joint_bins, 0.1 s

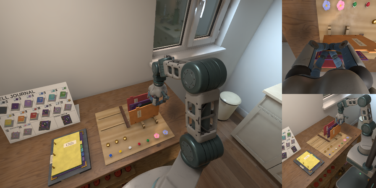R joints 58 -58 16 106 1 57 -49, 519 -146 183, 1 -1 -100, 66 75 0, 5, tips 0 -11 156, 12 0 156, 0 12 157, -12 0 156. Torso joints 577. Base. Camera 17 135 794, 69 -24 -69, -33 -94 0

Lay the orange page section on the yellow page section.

121 123 125 131 128 128 140 0 128 128 128 128 128 128 128 128 128 128 128 128 128 128 128 128
